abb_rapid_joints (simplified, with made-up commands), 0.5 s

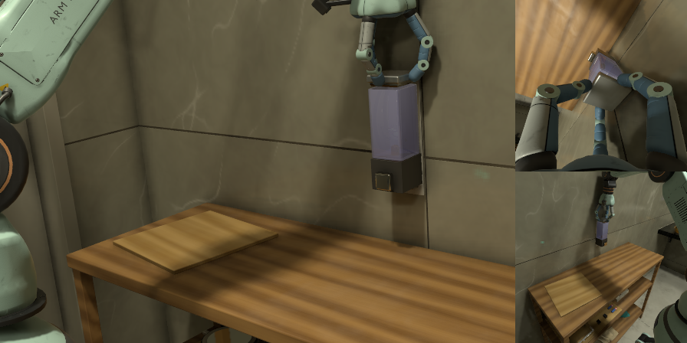R joints 15 28 64 4 76 -18, 567 -140 291, 6 1 -100, 100 3 6, 49, tips 0 -24 144, 33 17 146, -34 17 146. Torso joints 246. Base. Camera -345 -784 448, 67 70 -25, 70 -71 -10
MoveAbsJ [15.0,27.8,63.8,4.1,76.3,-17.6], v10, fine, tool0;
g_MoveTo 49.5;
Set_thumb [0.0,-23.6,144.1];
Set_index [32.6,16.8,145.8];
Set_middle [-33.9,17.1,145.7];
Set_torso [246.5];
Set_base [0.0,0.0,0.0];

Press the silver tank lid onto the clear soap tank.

MoveAbsJ [14.9,28.2,64.3,4.2,75.3,-17.6], v20, fine, tool0;
g_MoveTo 34.6;
Set_thumb [0.0,-9.1,137.7];
Set_index [0.7,5.8,131.8];
Set_middle [-2.0,4.9,132.7];
Set_base [-0.1,-0.1,0.0];
